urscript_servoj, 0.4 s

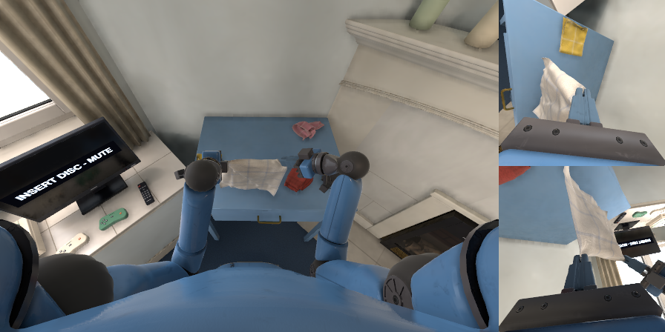R joints 11 3 135 48 -102 -35, 476 -125 456, 47 65 -59, -79 61 5, 2. L joints -24 3 143 -16 -105 -76, 472 111 457, 68 0 -73, 73 0 68, 2. Torso joints 679. Base. Head 0 56. Camera 101 0 987, 56 0 -83, 0 -100 0
servoj([0.1889, 0.0483, 2.3557, 0.8432, -1.7778, -0.6124]) # right
rq_move(250) # right
servoj([-0.4124, 0.0458, 2.5032, -0.2877, -1.8309, -1.3339]) # left
rq_move(250) # left
set_torso([0.679])
set_base([0.000, 0.000, 0.0000])
set_head([-0.0001, 0.9812])

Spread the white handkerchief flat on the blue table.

servoj([0.1490, -0.0194, 2.3486, 0.7329, -1.7525, -0.5292]) # right
rq_move(255) # right
servoj([-0.3891, 0.0424, 2.4374, -0.2312, -1.9021, -1.3192]) # left
rq_move(255) # left
